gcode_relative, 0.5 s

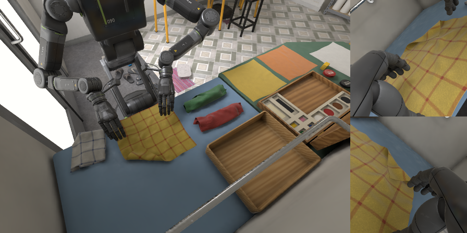R 498 -230 35, 40 2 -91, 91 3 40, 84, tips 15 -2 124, 21 97 126, 4 97 125, -13 97 122, -28 98 106. L 493 -9 34, 35 -21 -91, -78 48 -40, 83, tips 15 1 125, 21 -97 126, 4 -97 125, -12 -97 122, -28 -96 106. Base. Camera 948 -206 663, -50 28 -82, 52 85 -2

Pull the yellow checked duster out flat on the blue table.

T1 G91 G1 X-5.2 Y0.0 Z0.3 A0.0 B0.0 C0.0 S88.2
T1 M100 (thumb) -0.3 -1.3 0.1
T2 G91 G1 X-6.4 Y-0.2 Z-0.2 A-0.4 B0.1 C0.1 S89.2
T2 M100 (thumb) 1.5 1.8 -1.0
